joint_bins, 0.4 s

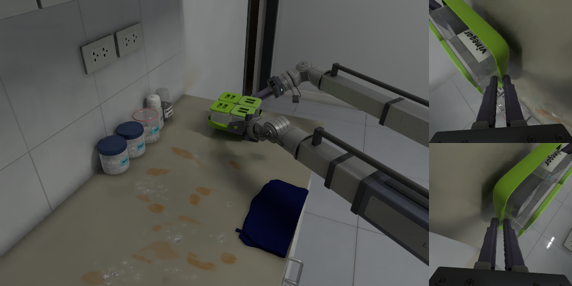R joints -9 225 232 62 -75 -18, 925 178 59, 12 88 -45, -38 46 80, 10. L joints 12 60 79 5 -27 58, 789 312 60, 88 14 -45, -47 37 -80, 10. Torso joints 479. Camera -50 722 639, 76 -31 -57, -38 -93 1

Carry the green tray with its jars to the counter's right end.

128 128 128 128 128 128 22 128 128 128 127 128 128 25 108
